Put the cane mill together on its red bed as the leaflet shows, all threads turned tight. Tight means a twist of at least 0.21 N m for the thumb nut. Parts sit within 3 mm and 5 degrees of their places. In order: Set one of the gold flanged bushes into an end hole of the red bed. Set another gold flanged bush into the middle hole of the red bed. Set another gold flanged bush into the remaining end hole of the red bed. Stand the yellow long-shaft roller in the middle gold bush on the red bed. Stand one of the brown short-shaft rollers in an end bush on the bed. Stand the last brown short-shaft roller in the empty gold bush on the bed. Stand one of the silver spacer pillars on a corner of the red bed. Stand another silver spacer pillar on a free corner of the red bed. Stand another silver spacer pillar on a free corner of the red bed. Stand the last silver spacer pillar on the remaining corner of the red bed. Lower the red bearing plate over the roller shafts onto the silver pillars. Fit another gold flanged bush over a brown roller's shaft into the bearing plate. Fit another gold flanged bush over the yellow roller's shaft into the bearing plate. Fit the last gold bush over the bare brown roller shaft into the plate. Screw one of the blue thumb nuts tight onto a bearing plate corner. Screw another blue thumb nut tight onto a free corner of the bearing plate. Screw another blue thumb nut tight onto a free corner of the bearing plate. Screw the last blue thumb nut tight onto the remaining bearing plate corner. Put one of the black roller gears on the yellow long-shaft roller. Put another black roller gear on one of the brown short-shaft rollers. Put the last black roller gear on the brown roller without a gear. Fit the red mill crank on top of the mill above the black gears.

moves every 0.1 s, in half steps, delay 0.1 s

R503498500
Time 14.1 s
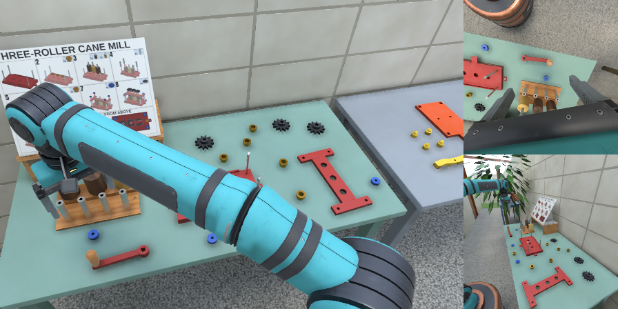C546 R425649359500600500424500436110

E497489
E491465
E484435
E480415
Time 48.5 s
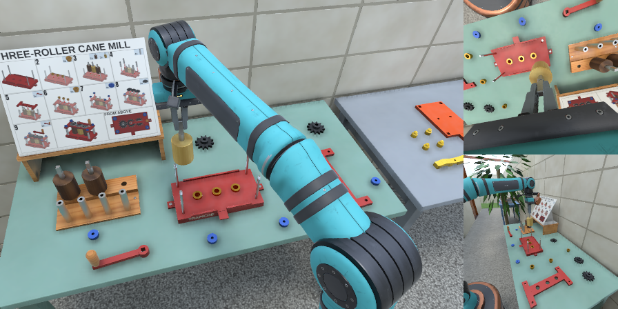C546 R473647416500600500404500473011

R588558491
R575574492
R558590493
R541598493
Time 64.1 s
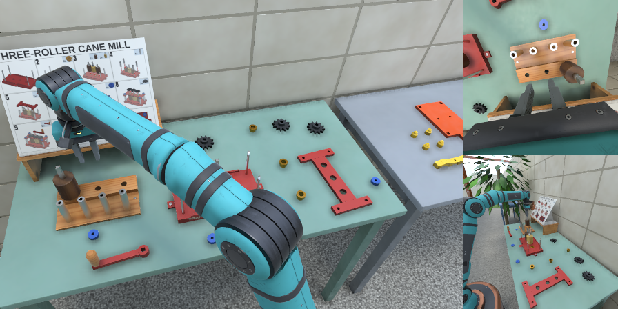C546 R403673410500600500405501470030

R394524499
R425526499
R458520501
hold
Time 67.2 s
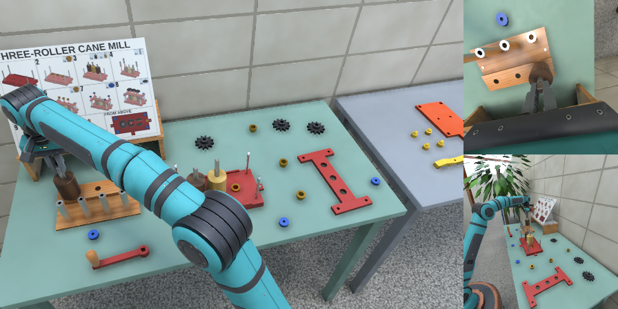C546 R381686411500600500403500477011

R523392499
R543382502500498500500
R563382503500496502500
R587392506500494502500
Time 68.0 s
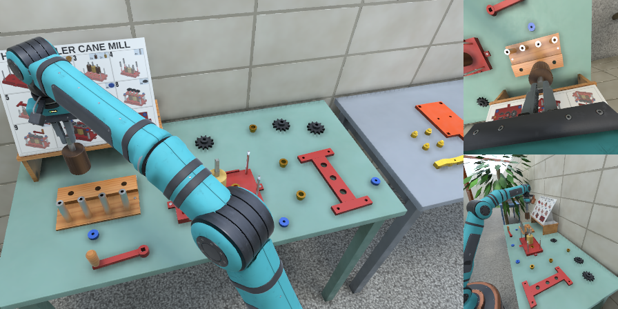C546 R399655412500600500404500473011

R664446510502490501500
R669452509500488500500
R672456509500488500500
R670458509500488500500
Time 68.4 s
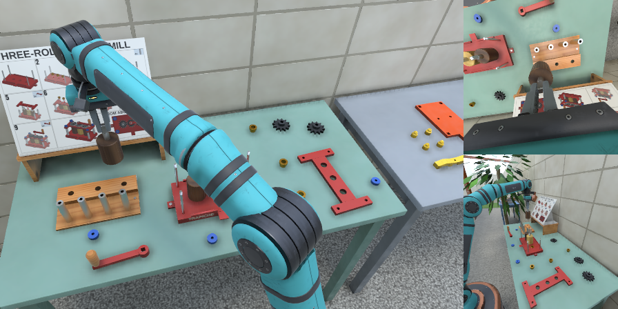C546 R424646414500600500405500468011

R671458508500488500500
R670456509500488500500
R670458510501488498500
R669460510501488498500
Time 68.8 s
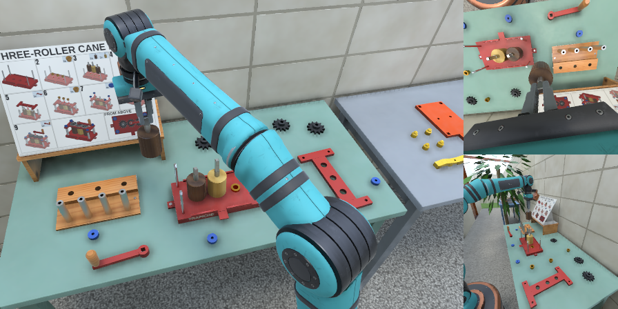C546 R452640415500600500408499461011

R668466510501490498500
R659476509500490500500
R650490507500492500500
R632508507500492500500
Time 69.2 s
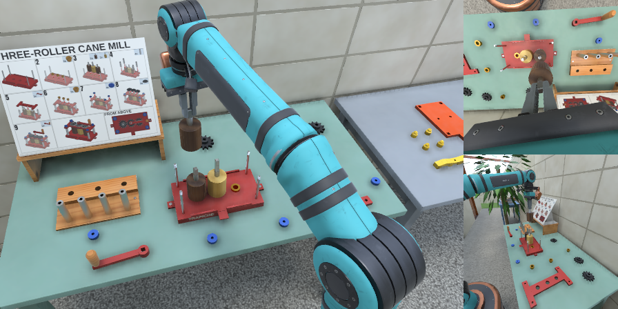C546 R479635417500600500410500456011

R616526505
R597548505500494500500
R582564503
R564584503501494498500
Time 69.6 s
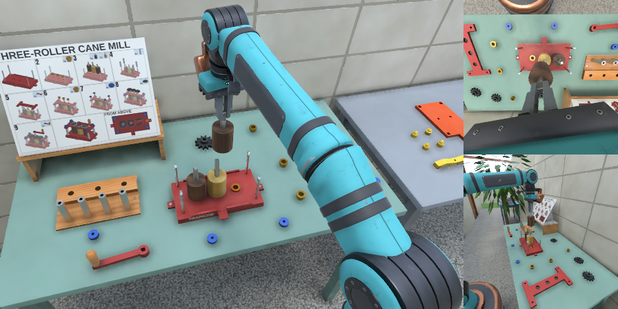C546 R499639418500600500412500452011

R547598501
R530604500
R517604498500498500500
R508598498
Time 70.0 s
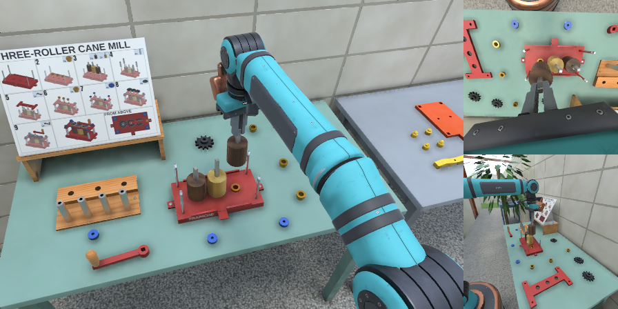C546 R508655419500600500413500450011

R503592495
R500580496
R499566497
R501540498
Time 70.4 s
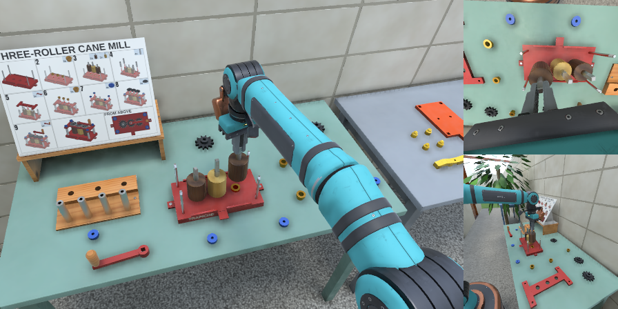C546 R509671419500600500414500450011

hold
hold
hold
hold
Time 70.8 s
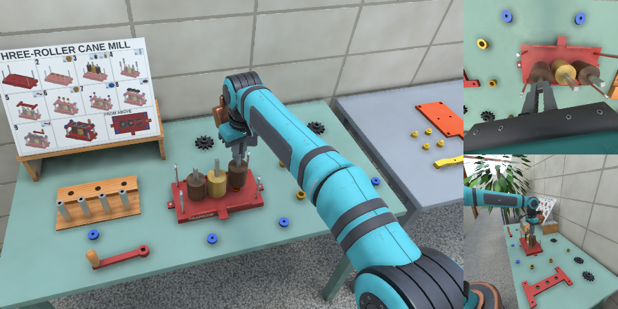C546 R509677419500600500414500450011

hold
R499494497
R498494496
hold
R498496496
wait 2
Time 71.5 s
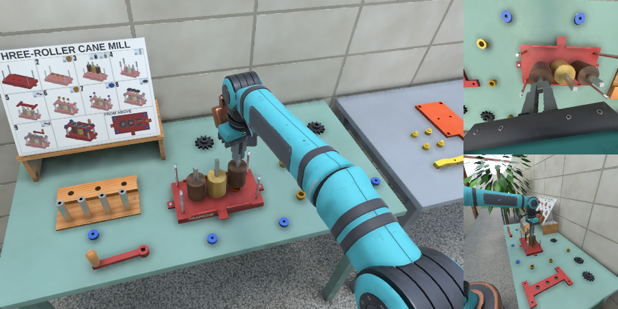C546 R509677419500600500414500450011

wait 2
R500498496
R500502496
R500506496
R499508497
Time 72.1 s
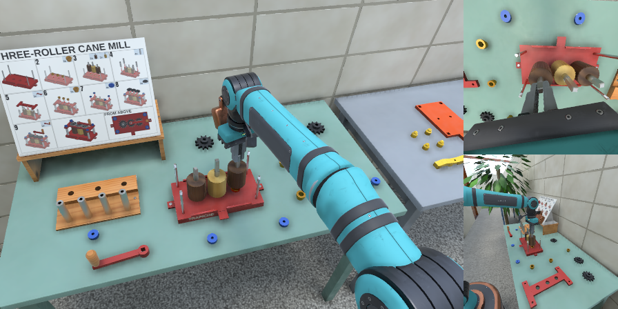C546 R509678419500600500414500450011

R499508497
R499508497
R500508496
R502508497
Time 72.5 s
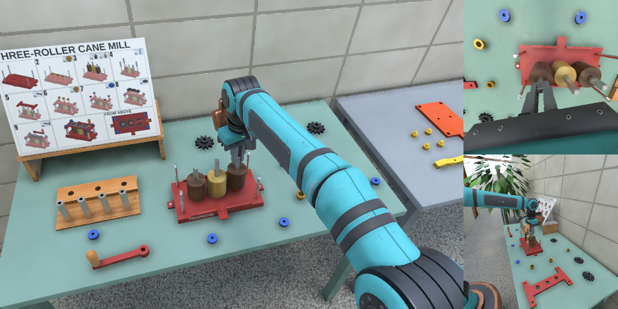C546 R509680419500600500414500450011

R501508498
R501508498
R501510498
R499508497
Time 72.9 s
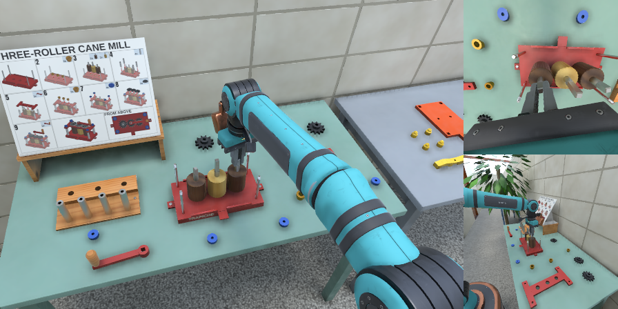C546 R509682419500600500414500450011

R499504497
hold
hold
hold
R501498498500500500511
